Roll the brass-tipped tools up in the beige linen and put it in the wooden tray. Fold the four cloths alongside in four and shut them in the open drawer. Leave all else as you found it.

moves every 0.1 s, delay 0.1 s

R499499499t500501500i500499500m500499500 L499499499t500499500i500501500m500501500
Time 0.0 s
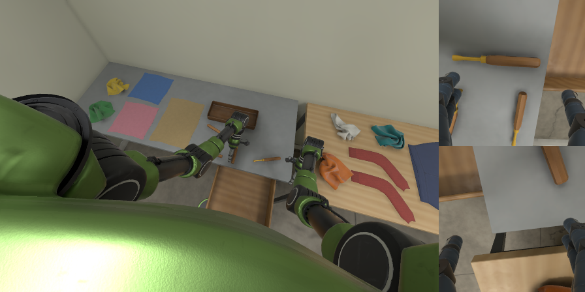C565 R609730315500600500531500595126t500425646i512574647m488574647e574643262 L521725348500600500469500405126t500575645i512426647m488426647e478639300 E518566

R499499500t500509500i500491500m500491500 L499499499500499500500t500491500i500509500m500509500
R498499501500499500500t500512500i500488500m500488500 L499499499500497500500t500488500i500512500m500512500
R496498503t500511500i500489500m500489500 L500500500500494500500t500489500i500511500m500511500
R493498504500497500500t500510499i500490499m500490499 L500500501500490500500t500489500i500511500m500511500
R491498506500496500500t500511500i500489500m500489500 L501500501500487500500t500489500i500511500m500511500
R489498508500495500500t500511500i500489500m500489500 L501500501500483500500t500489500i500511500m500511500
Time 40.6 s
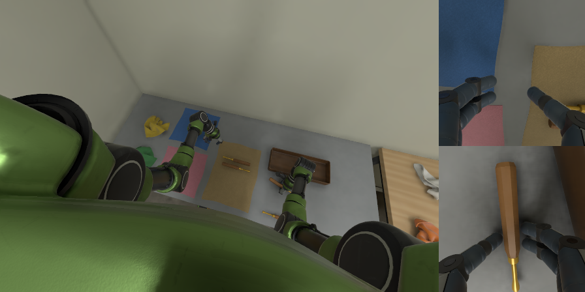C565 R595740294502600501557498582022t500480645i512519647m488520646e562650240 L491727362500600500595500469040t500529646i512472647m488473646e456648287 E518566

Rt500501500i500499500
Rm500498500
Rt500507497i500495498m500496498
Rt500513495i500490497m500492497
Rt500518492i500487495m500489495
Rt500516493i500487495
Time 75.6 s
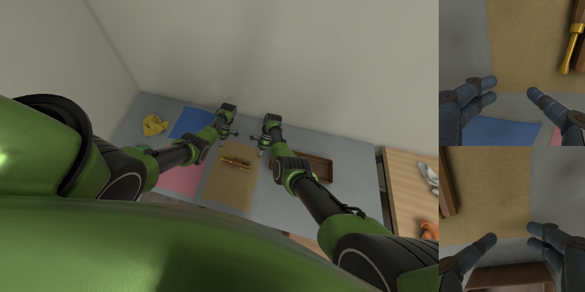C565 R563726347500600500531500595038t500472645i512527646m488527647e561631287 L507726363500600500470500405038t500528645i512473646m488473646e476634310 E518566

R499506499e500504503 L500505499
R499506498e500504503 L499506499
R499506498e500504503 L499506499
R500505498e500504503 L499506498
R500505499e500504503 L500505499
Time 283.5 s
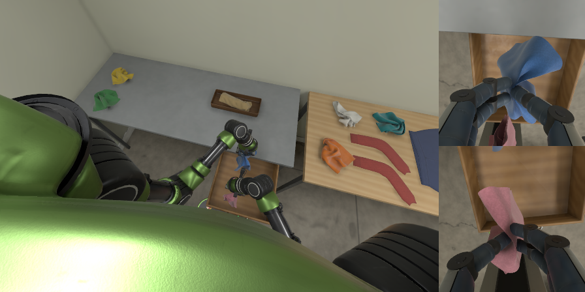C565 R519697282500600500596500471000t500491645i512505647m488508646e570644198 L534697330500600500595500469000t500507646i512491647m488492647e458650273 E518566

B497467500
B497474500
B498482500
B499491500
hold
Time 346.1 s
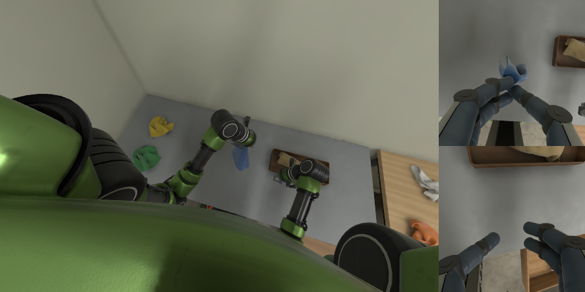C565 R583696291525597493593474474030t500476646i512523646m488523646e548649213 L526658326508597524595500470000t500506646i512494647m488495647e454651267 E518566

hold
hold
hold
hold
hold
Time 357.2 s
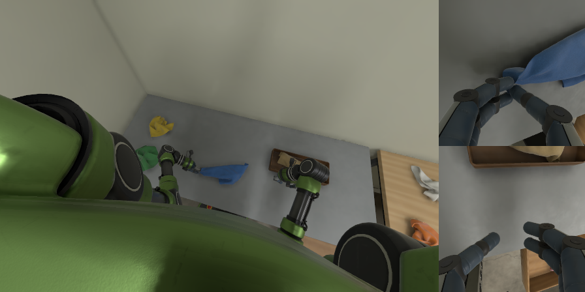C565 R583696291525597493593474474030t500476646i512523646m488523646e548649213 L465742320540591488587459472000t500506646i512494647m488495647e452651264 E518566

L492503500499500500500
hold
L499500500500500500500
hold
hold
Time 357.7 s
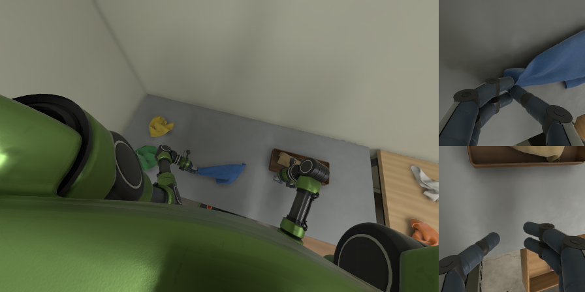C565 R583696291525597493593474474030t500476646i512523646m488523646e548649213 L462743320540591487586458472000t500506646i512494647m488495647e451651266 E518566

hold
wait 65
R497501501
R493502503501500501500
R486505508502500501500
R479507513503500502500
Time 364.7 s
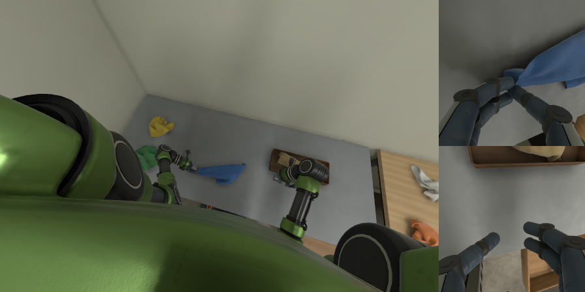C565 R582696292525597494593475473030t500476646i512523646m488523646e549649213 L462743320540591487586458472000t500506646i512494647m488495647e451651266 E518566

R472510518504500503500
R468511521505500504500
R465513522506500504500
R464513523506500504500
R464513523506500504500
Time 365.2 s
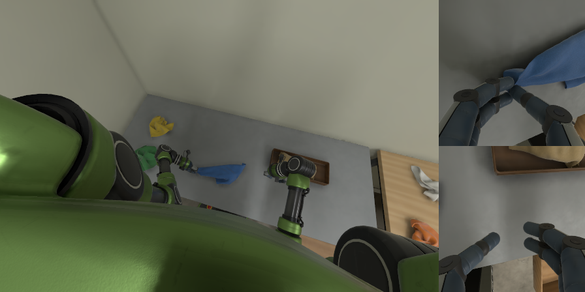C565 R569701300521598499594480472030t500476646i512523646m488523646e552649212 L462743320540591487586458472000t500506646i512494647m488495647e451651266 E518566

R464513524506500504500
R464513523506500504500
R464513523506500504500
R464513523506500504500
R464513523506500505500
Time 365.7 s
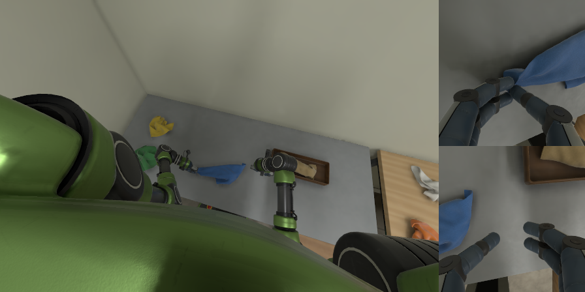C565 R556706309517598506595486471030t500476646i512523646m488523646e555649215 L462743320540591487586458472000t500506646i512494647m488495647e451651266 E518566

R464513523506500505500
R464513523506500505500
R464513523506500504500
R464513523505500504500
R467512521505500504500
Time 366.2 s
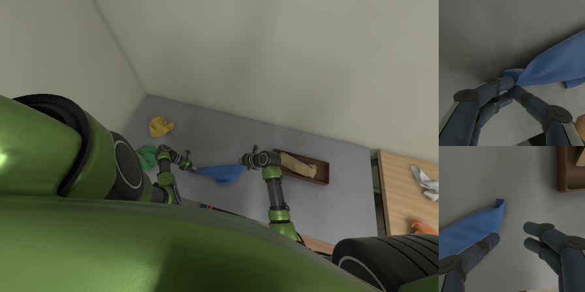C565 R539713321511598514595494470030t500476646i512523646m488523646e557650223 L462743320540591487586458472000t500506646i512494647m488495647e451651266 E518566

R471510519505500504500
R478507514
R485505509503500502500
R492502504
R496501501
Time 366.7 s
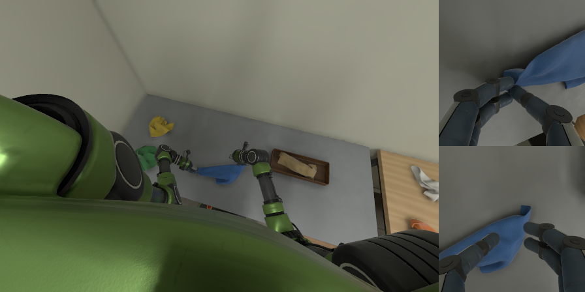C565 R529716328507598519595499469030t500476646i512523646m488523646e557651227 L462743320540591487586458472000t500506646i512494647m488495647e451651266 E518566

hold
hold
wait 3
R501499498
R502499498
hold
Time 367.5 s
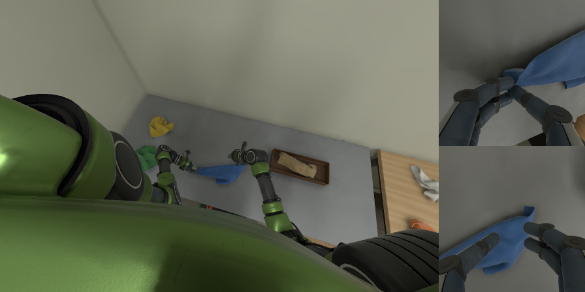C565 R528716328506598520595500469030t500476646i512523646m488523646e557651228 L462743320540591487586458472000t500506646i512494647m488495647e451651266 E518566

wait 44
R500500499
R502501500
R505504500499500500500
R510508501498501501500
R515513502497501501500
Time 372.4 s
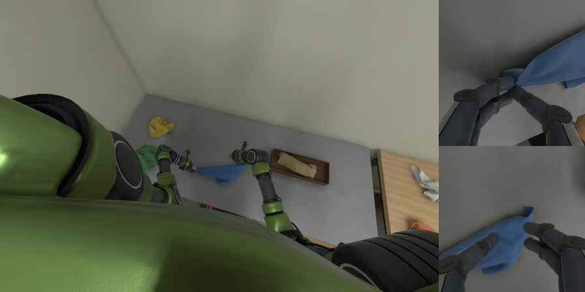C565 R529717328506598519595500469030t500476646i512523646m488523646e557651228 L462743320540591487586458472000t500506646i512494647m488495647e451651266 E518566

R519519502496501502500
R521523503495501502500
R522526503494501502500
R521527502494502502500
R518529502494502502500
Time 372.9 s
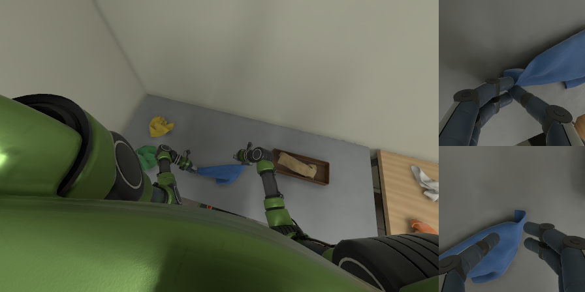C565 R536725330504599513595500468030t500476646i512523646m488523646e556651232 L462743320540591487586458472000t500506646i512494647m488495647e451651266 E518566

R515530501494502502500
R512531501494501502500
R510532500494501501500
R507531500495500501500
R505527500496500501500
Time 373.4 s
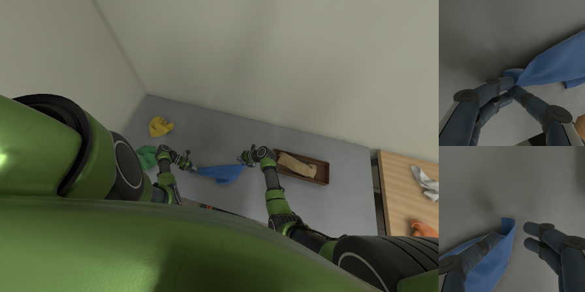C565 R543740330501600503594500466030t500476646i512523646m488523646e557650244 L462743320540591487586458472000t500506646i512494647m488495647e451651266 E518566

R503521499
R501514499
R500507499
hold
hold
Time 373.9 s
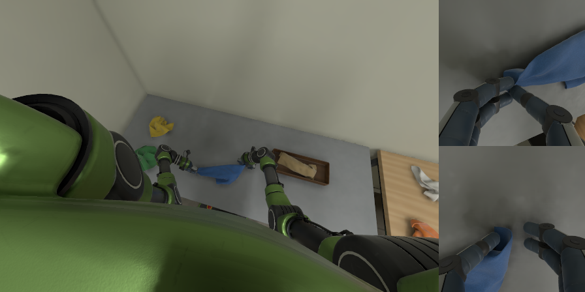C565 R544747330500600500594500466030t500476646i512523646m488523646e557649248 L462743320540591487586458472000t500506646i512494647m488495647e451651266 E518566

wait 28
R500500499
R500501499
hold
R500501499
hold
hold
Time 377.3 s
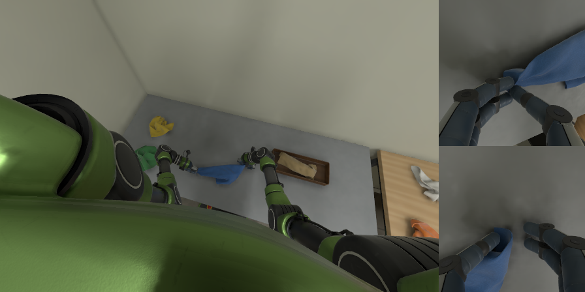C565 R544747330500600500594500466030t500476646i512523646m488523646e557649249 L462743320540591487586458472000t500506646i512494647m488495647e451651266 E518566

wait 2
Rt500506500i500495500m500495500
hold
Rt500506500
Rt500506500i500495500m500495500
Rt500506500i500495500m500495500
Rt500506500i500495500m500495500
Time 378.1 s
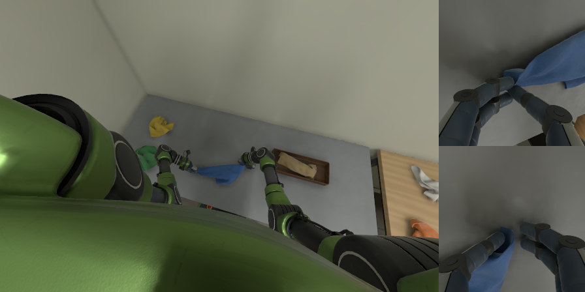C565 R544748330500600500594500466018t500483646i512518646m488518646e557649249 L462743320540591487586458472000t500506646i512494647m488495647e451651266 E518566

Rt500506500i500495500m500495500
Rt500506500i500495500m500495500
Rt500506500i500495500m500495500
R500500499t500506500i500495500m500495500
Rt500506500i500495500m500495500
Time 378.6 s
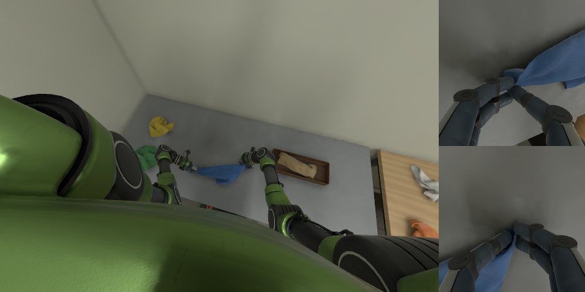C565 R544748330500600500594500466001t500492646i512511647m488510647e557649249 L462743320540591487586458472000t500506646i512494647m488495647e451651266 E518566

R500501499t500505500i500495500m500495500
Ri500495500m500494499
Rt500502499i500494500m500492499
Rt500503498i500496499m500496498
Rt500507497i500496498m500494497
